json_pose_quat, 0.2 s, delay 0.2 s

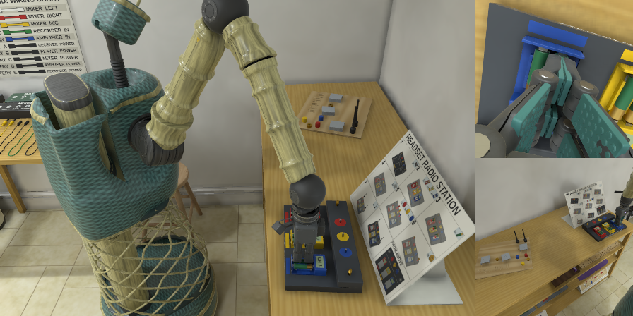R 225 -762 55, 0 0 -100, 63 78 0, 0. Base. Camera -296 -1299 901, 43 70 -57, 83 -55 -5
{"arm": {"position": [0.225, -0.762, 0.055], "rotation": [0.000, -0.333, -0.943, 0.001], "gripper": 0.000}, "base": [0.000, 0.000, 0.000]}

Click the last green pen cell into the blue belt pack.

{"arm": {"position": [0.232, -0.756, 0.077], "rotation": [0.001, -0.333, -0.943, 0.001]}}
